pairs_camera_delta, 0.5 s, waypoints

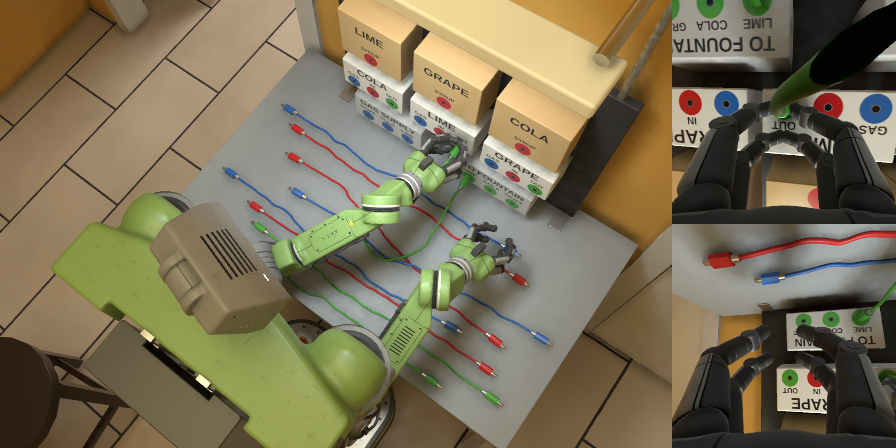R 354 38 1499, 64 -36 68, -70 -64 31, 28, tips 19 -22 147, 18 22 146, -18 22 147, -18 -22 147. L 265 -170 1503, 69 -55 47, -71 -63 31, 10, tips 18 11 144, 18 -15 146, -18 -5 142, -18 4 142. Base. Camera 1571, -9 -36 -93

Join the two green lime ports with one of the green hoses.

R: position x=+0 y=+0 z=+0 rotation rx=+0.0 ry=+0.4 rz=+0.5 grip=-1 thumb thumb_x=+0 thumb_y=+0 thumb_z=+0 index index_x=+0 index_y=+0 index_z=+0 middle middle_x=+0 middle_y=+0 middle_z=+0 ring ring_x=+0 ring_y=+0 ring_z=+0 | L: position x=+7 y=-12 z=+1 rotation rx=+0.4 ry=+0.5 rz=-0.2 grip=-10 thumb thumb_x=+0 thumb_y=-39 thumb_z=-30 index index_x=+1 index_y=+55 index_z=-52 middle middle_x=+0 middle_y=+45 middle_z=-45 ring ring_x=+0 ring_y=-45 ring_z=-44 | base forward=-1 left=+0 turn_left=+0.0
